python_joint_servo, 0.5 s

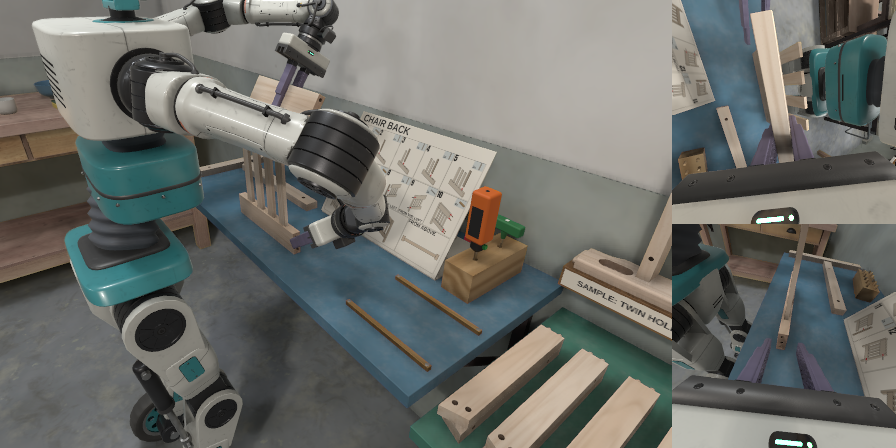R joints 81 76 -122 109 -34 41 -109, 318 -193 55, -4 80 -59, 100 6 1, 47. L joints 106 7 -99 65 -45 108 -29, 393 22 297, -53 1 -85, -85 0 53, 20. Torso joints 398. Base. Camera -139 -904 563, 53 69 -49, 80 -61 1
right.servo_j([1.407, 1.329, -2.135, 1.910, -0.589, 0.720, -1.906])
right.gripper.move(0.047)
left.servo_j([1.853, 0.127, -1.721, 1.136, -0.793, 1.883, -0.501])
left.gripper.move(0.020)
torso.move(0.398)
base.move(0.000, 0.000, 0.000)

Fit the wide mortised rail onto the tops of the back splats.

right.servo_j([1.313, 1.331, -2.122, 1.898, -0.501, 0.656, -1.997])
left.servo_j([1.854, 0.126, -1.721, 1.135, -0.793, 1.885, -0.500])
left.gripper.move(0.000)
